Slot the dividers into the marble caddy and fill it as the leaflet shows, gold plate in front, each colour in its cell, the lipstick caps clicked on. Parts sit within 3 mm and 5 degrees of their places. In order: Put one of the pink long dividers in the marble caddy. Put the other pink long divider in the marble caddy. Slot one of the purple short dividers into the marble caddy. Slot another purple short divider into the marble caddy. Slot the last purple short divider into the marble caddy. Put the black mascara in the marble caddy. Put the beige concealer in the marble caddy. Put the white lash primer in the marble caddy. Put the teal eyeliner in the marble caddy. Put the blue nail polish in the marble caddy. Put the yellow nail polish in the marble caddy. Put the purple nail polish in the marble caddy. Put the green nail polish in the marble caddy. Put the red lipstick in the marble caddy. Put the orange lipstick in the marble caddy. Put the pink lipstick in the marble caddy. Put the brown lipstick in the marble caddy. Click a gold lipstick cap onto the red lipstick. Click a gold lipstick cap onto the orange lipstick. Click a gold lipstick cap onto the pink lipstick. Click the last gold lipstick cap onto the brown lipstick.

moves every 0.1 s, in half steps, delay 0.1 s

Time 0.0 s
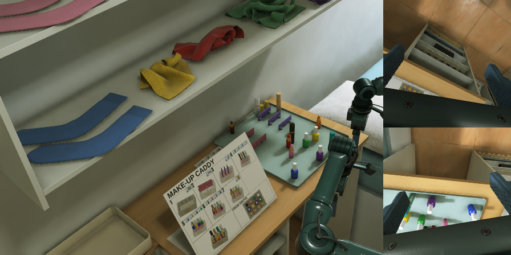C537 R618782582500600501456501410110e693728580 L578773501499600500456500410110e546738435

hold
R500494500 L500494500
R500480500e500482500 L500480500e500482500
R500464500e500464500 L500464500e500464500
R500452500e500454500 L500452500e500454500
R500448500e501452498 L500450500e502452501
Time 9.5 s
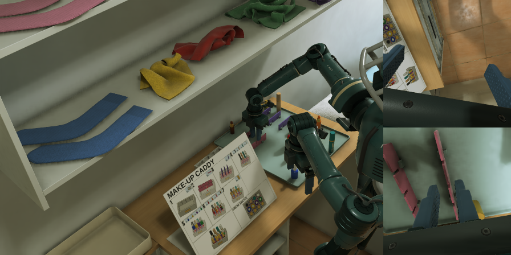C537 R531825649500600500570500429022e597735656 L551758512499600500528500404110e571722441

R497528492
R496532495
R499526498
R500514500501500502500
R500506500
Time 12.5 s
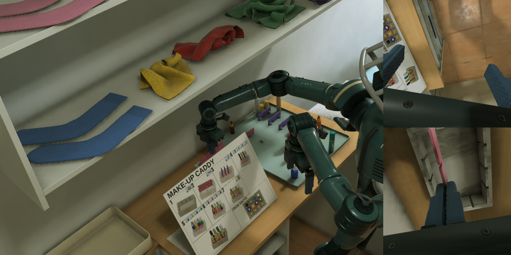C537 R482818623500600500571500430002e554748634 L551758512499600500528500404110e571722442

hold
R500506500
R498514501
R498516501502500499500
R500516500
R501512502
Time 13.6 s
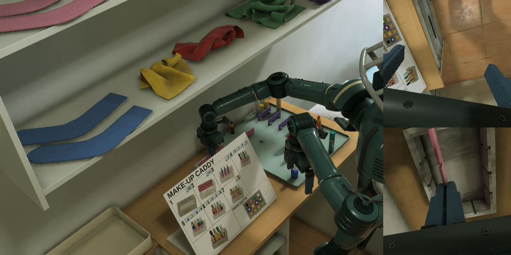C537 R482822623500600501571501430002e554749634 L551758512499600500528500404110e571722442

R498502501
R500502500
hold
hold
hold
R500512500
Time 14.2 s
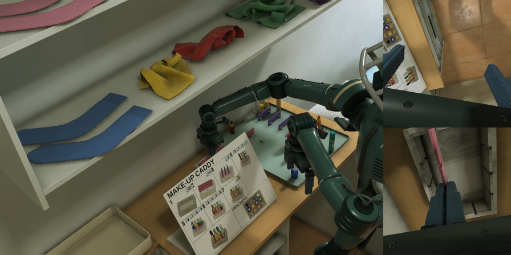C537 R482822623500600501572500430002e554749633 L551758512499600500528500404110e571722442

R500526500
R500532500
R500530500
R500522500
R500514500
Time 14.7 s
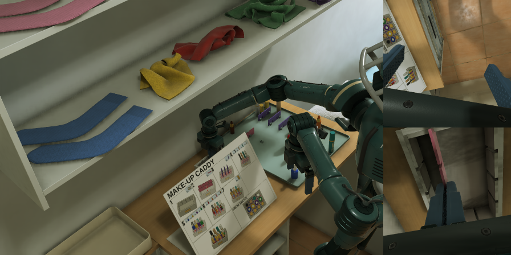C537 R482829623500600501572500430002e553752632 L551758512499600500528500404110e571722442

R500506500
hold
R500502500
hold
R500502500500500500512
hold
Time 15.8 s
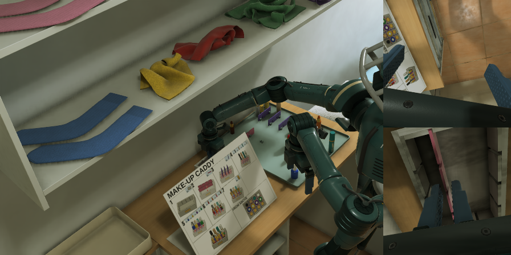C537 R482829623500600501572500430014e553752632 L551758512499600500528500404110e571722442

R517460519
R535460538500500500508
R555468559
R567478569500502500500
R574484576
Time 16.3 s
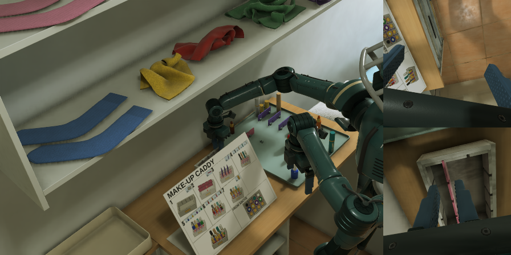C537 R493820635500600501571501430022e565747643 L551758512499600500528500404110e571722442

R574488576
R572494576499502498500
R572500576
R568510571
R562522565
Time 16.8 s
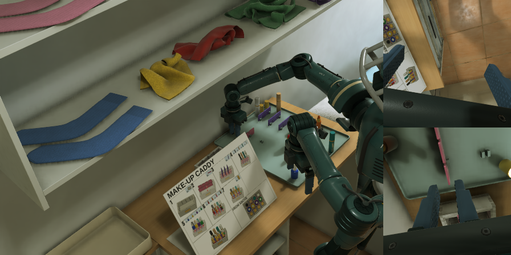C537 R514820656500600501570500429022e583740653 L551758512499600500528500404110e571722442

R541530543500500500500
R521530522
R507520508
R503508501
hold
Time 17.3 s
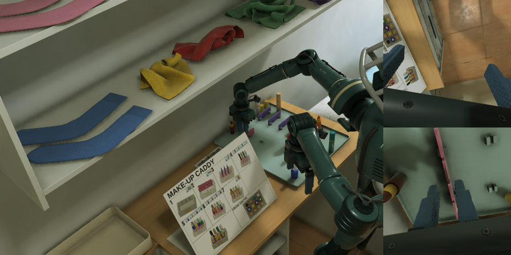C537 R518825661500600501570500429022e586739654 L551758512499600500528500404110e571722442

hold
R499516498
R501530497
R501532497
R500524500
R500516500
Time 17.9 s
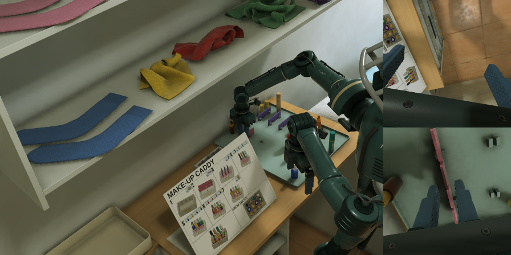C537 R518831660500600501570500429022e584741653 L551758512499600500528500404110e571722442

hold
hold
R500498500500502500478
hold
hold
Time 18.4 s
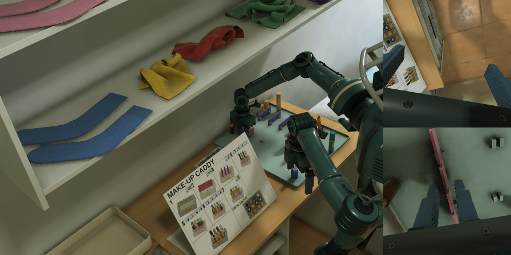C537 R518832660500600501570500428010e584741653 L551758512499600500528500404110e571722442

hold
hold
hold
R500496500
R500480500
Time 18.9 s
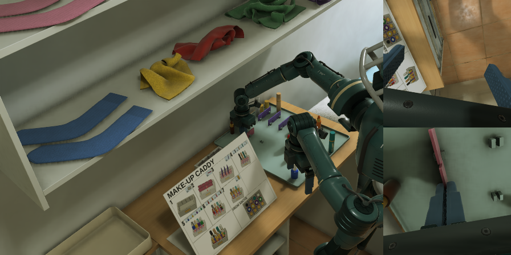C537 R518831660500600501570500428002e584741653 L551758512499600500528500404110e571722442

R497462497
R486444479
R473438461500498500500
R459448438
R447464423
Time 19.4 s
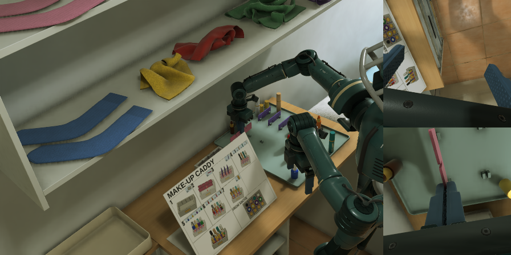C537 R511817650500600501570501429002e584740653 L551758512499600500528500404110e571722442

R440480415
R439490411500498500500e437514474
R441496411e433512467
R441500413
R444508416500498500500
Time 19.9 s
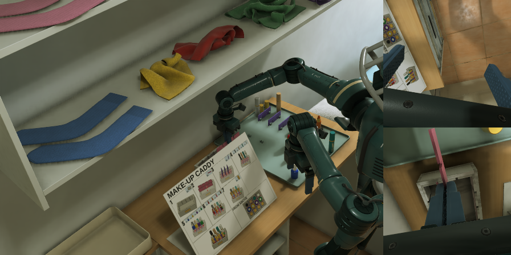C537 R497815629500600501571500429002e568744646 L551758512499600500528500404110e571722442

R447514423
R462520446
R478524469
R492516488
R499506496
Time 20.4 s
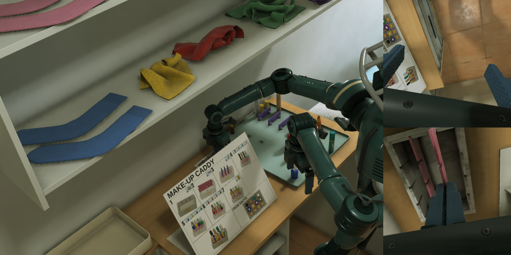C537 R488820617500600501571500430002e558748638 L551758512499600500528500404110e571722442

hold
hold
R501504502
R501508502
R500510500
R500508500
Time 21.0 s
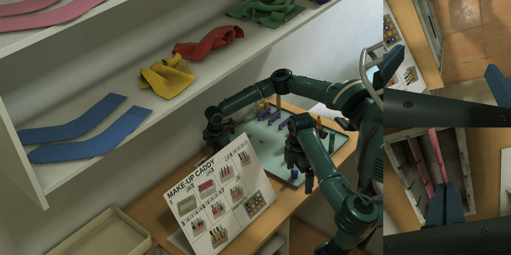C537 R488821617500600501571501430002e558748638 L551758512499600500528500404110e571722442

R500504500
R500502500
hold
R498502501
hold
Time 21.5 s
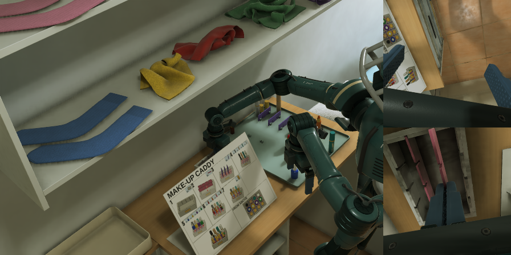C537 R488822617500600501571501430002e558749637 L551758512499600500528500404110e571722442

R500502500
hold
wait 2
R500512500
R500526500
R500532500
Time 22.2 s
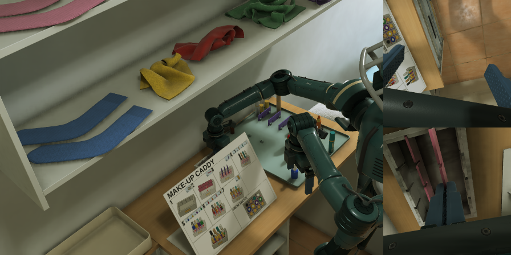C537 R488824617500600501571501430002e557750637 L551758512499600500528500404110e571722441

R500530500
R500524500
R500516500
hold
R500502500
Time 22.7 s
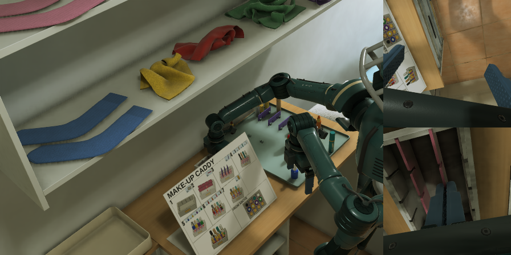C537 R488830617500600501571501430002e557752636 L551758512499600500528500404110e571722442

hold
hold
R500502500500500500512
hold
hold
hold
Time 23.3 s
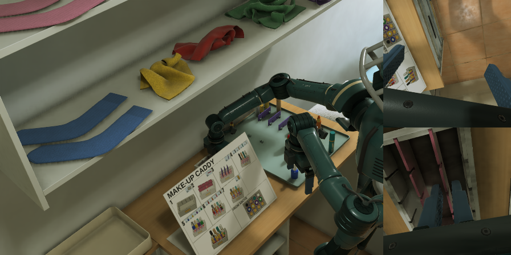C537 R488830617500600501571501430014e557752636 L551758512499600500528500404110e571722442

R500488500
R500468500
R507444508
R517424519e527464529
R534422537
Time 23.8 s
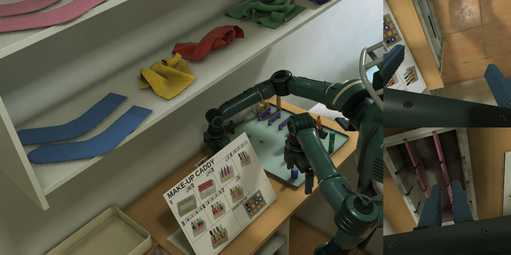C537 R490820619500600501571501430014e560747639 L551758512499600500528500404110e571722441

R552436556
R564456571499500498508
R568472578
R573488578
R573496580500502500500
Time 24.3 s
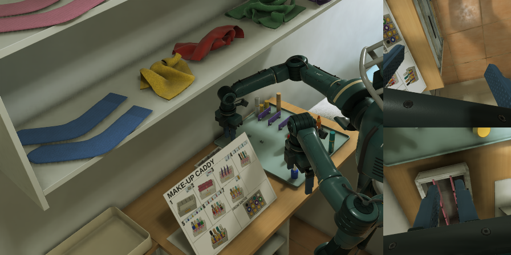C537 R506809637500600501571500430022e579740651 L551758512499600500528500404110e571722441

R573498580
R573498580e575484524
R573498580e574490518
R573498580e568486512
R573498580e568480507
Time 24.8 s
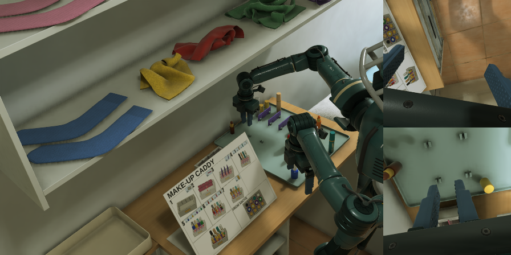C537 R526808658500600500571500429022e599736657 L551758512499600500528500404110e571722441

R573498580e559484504
R571500581e556486501
R571504581500502500500e551488499
R571512579e548496498
R570524577e539498497
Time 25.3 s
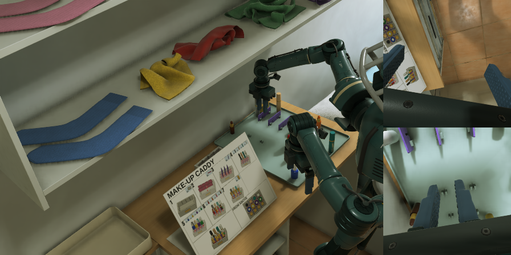C537 R546809680500600500570500429022e614732657 L551758512499600500528500404110e571722442

R560542568e523504498
R549562555
R532566535
R514554516
R504534505
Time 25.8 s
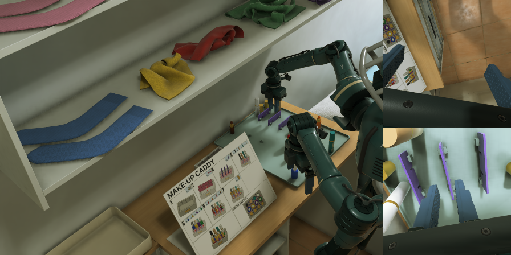C537 R557823692500600500570500429022e615735657 L551758512499600500528500404110e571722441

hold
hold
hold
R500500500
R500504500
R502516499
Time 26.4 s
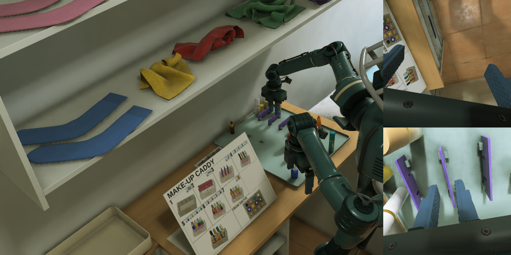C537 R557825692500600500570500429022e614735657 L551758512499600500528500404110e571722441

R501528497
R501532497
R499526498
R500514500
hold
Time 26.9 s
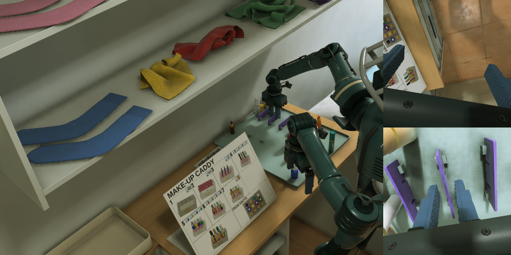C537 R558832692500600500570500429022e611737658 L551758512499600500528500404110e571722441

hold
R500500500500500500478
hold
hold
hold
R500496500
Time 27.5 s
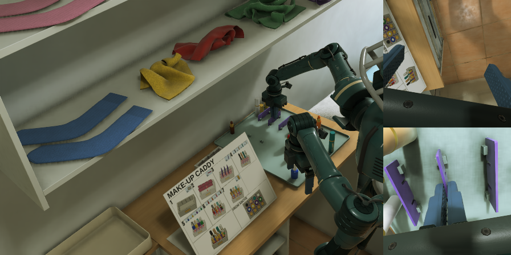C537 R558832692500600500570500429002e611737658 L551758512499600500528500404110e571722441

R500482500
R496466495
R480460480
R463462462500504500500
R450472448500518500500
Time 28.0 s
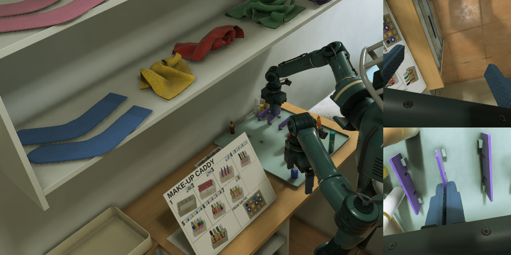C537 R555825689500600501570500429002e613735657 L551758512499600500528500404110e571722441

R441482442500532500500
R441488441500538500500
R441490441500538500500
R440492439500540500500
R440494439500540500500
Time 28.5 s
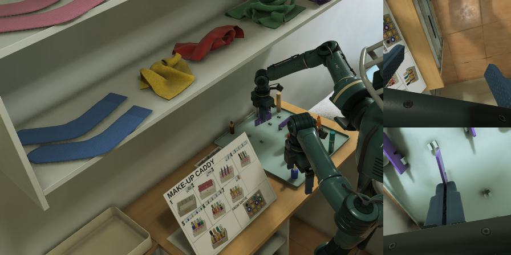C537 R539820674500600501546501411002e604734657 L551758512499600500528500404110e571722441

R440494439498538501500
R441494441498538501500
R441494441500540500500
R441494441500540500500
R441494441500540500500
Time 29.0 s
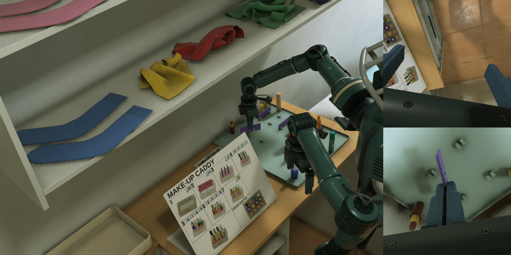C537 R523819658500600501511501401002e592737656 L551758512499600500528500404110e571722441

R439494441500540500500
R439494441500538500500
R440494439500538500500
R441494441501540502500
R441494441501540502500
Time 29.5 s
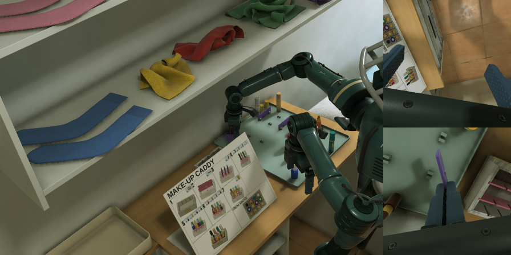C537 R507817641500600501475501403002e576742650 L551758512499600500528500404110e571722441

R441494441500538500500
R440494439500538500500e440506464
R440496439501540502500
R439498441501538502500
R441506441500532500500
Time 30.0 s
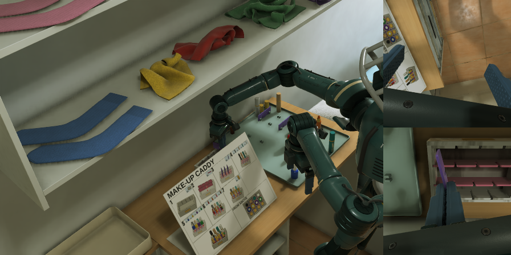C537 R490816625500600501442501419002e560744640 L551758512499600500528500404110e571722442

R443510442498526501500
R457518456
R472522474501504502500
R487516488
hold
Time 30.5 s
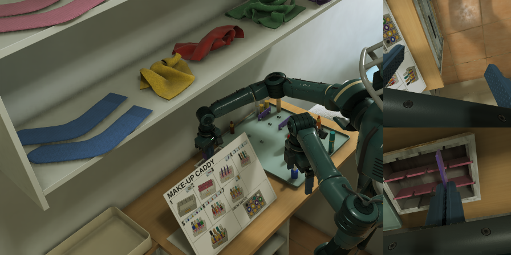C537 R479820614500600501430501429002e550748630 L551758512499600500528500404110e571722442

R500500500
hold
hold
R500504500
R501508502
R501510502
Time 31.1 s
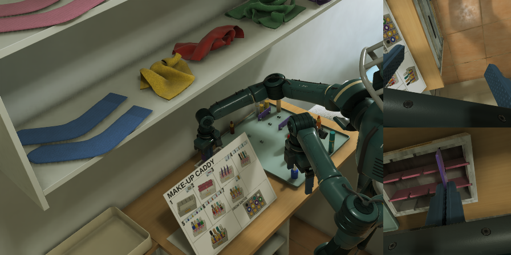C537 R479820614499600501430500429002e550748630 L551758512499600500528500404110e571722441

R500508500
R499504498
R499502498
R500504500
hold
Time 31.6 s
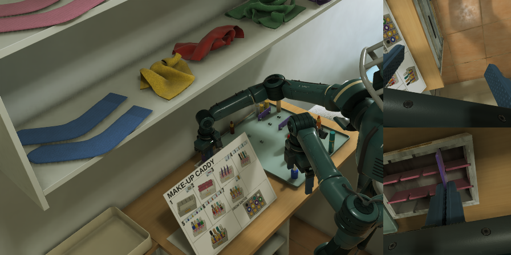C537 R479822614499600501430500429002e550749629 L551758512499600500528500404110e571722441

hold
R500500500
R500502500
hold
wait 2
R500512500
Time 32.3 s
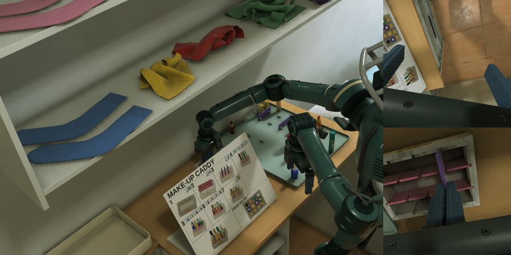C537 R479823614499600501430500429002e550749629 L551758512499600500528500404110e571722441

R500524500
R500532500
R500530500
R500522500
R500516500
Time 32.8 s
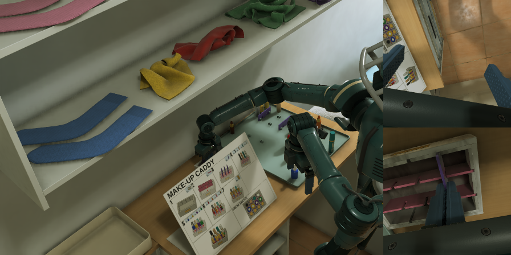C537 R479829614500600501430501429002e549752627 L551758512499600500528500404110e571722442

hold
hold
hold
R500502500500500500512
hold
hold
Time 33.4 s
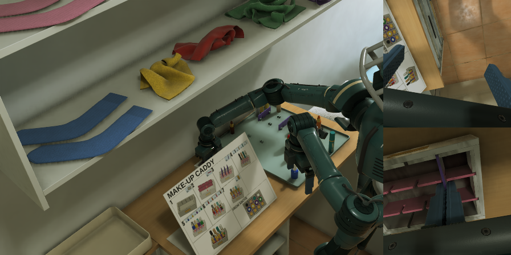C537 R479830614500600501430500429012e549752627 L551758512499600500528500404110e571722441

hold
R500488500
R501466502e501480508
R507442508e513470523
R523422517e527462539
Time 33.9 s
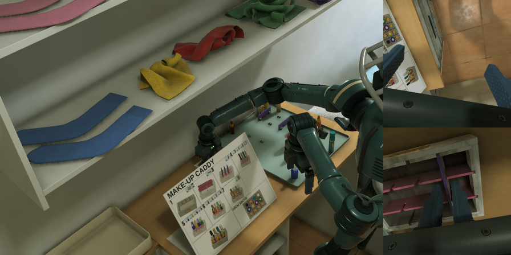C537 R479824615499600501430500428014e550749630 L551758512499600500528500404110e571722441

R541422530499494498500
R553438541499482498500
R562462548500472500508
R564476549500466500500
R567486550499462498500
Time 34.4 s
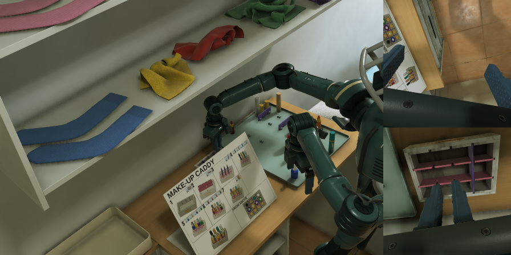C537 R492810624499600501441500419014e565742644 L551758512499600500528500404110e571722442

R569494552499460498500
R569498552500460500500
R569498552500462500500
R567498550499462498500
R567500550499462498500
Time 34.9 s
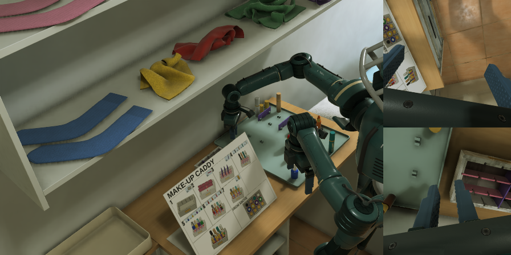C537 R510808638499600501474501403022e584739654 L551758512499600500528500404110e571722442

R568500552502462499500
R569498552502462499500
R569498552500462500500e571492513
R567500550499460498500e571496509
R567500550499460498500
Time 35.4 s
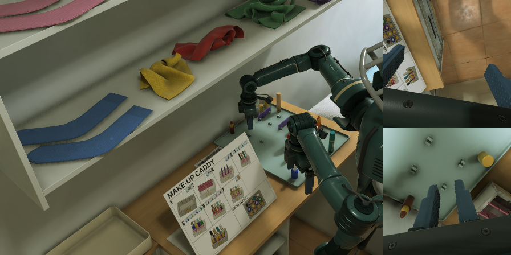C537 R530808653499600501513501401022e603737657 L551758512499600500528500404110e571722442

R569500552499462498500
R569498552500462500500
R569498552500462500500
R568500552502462499500e561498493
R568506552502460499500
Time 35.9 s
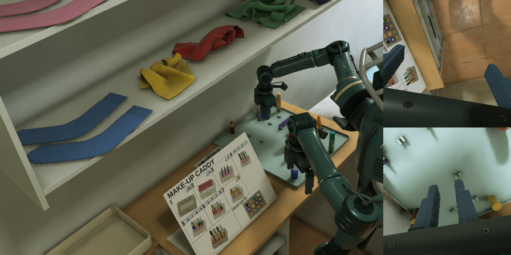C537 R547808665500600501544501410022e621734657 L551758512499600500528500404110e571722441

R567514550500460500500
R564522549500462500500
R559538545500472500500
R553560541500486500500
R538566529
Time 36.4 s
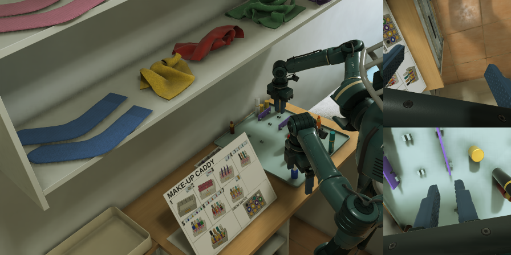C537 R565817679500600500570501428022e631734654 L551758512499600500528500404110e571722441

R518554515e494516502
R506534504502500499500e492512503
R501514502e498506501
R500502500e496500501
Re498500501
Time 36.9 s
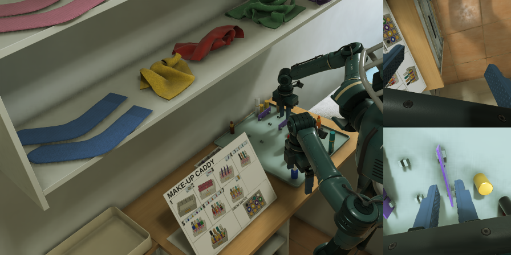C537 R568825681500600501570501429022e630737655 L551758512499600500528500404110e571723442

hold
R500508500
R499524503
R499532503
R501530502
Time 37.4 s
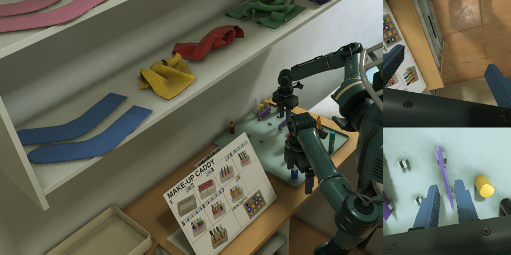C537 R568829681500600501570501429022e629738655 L551758512499600500528500404110e571722442

R500522500
R500510500
hold
hold
R500500500500500500478
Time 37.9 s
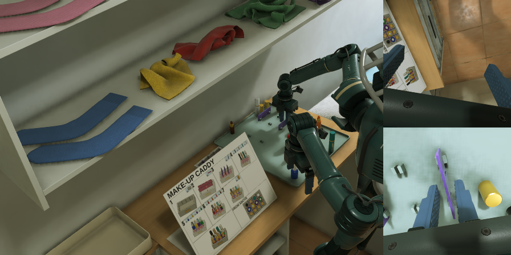C537 R568832681500600501570501429022e628739655 L551758512499600500528500404110e571722442

R500500500
hold
hold
hold
hold
